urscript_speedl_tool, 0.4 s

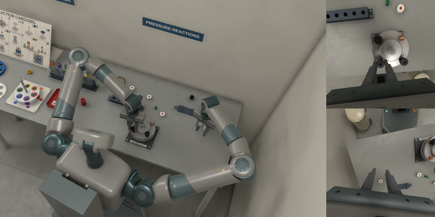R 296 1422 827, 0 100 1, -78 -1 62, 36. L -73 1511 882, 0 100 0, 96 0 -27, 27. Base. Camera 1623, 5 83 56, 100 -6 0

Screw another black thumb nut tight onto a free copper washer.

speedl(in_tool([0.000, 0.000, 0.000, 0.00, 0.00, 0.00]), a=5) # right
rq_move(183) # right
speedl(in_tool([-0.001, -0.001, 0.000, -0.01, 0.01, 2.12]), a=5) # left
rq_move(236) # left
set_base([0.000, 0.000, 0.000])
